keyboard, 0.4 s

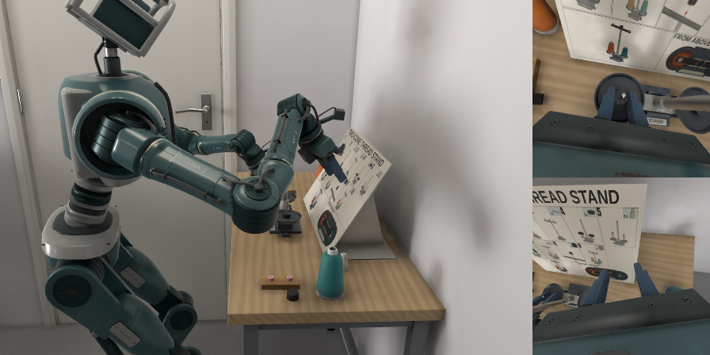R 178 360 1071, 54 81 23, 38 0 -92, 44. L 58 518 1337, 60 80 0, -1 0 -100, 22. Base. Camera 594, 0 33 94, 100 -1 0

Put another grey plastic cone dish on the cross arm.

L> a1 r6 z22
